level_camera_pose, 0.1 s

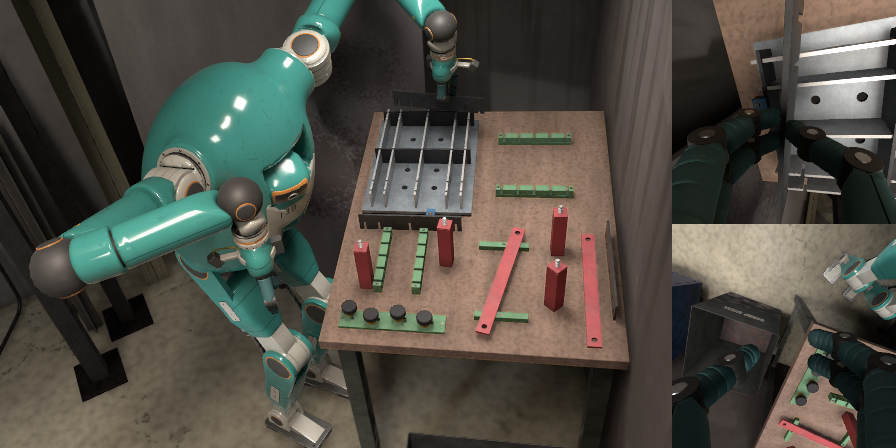R -266 1008 874, 0 100 0, -22 0 98, 39, tips 0 -29 146, 12 27 147, -12 27 147. L 121 1123 1580, 5 97 23, -37 23 -90, 0, tips 0 8 144, 12 -7 145, -12 -8 146. Base. Camera 1267, -10 69 71, 99 14 0
R434752469500600500478500598039t500500500i500500500m500500500 L530781645505597523463523410000t500500500i500500500m500500500 B500500500

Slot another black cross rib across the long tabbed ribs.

R434752468500600500478500598039 L524784647501597526474525407000t500471481i500523487m500524486
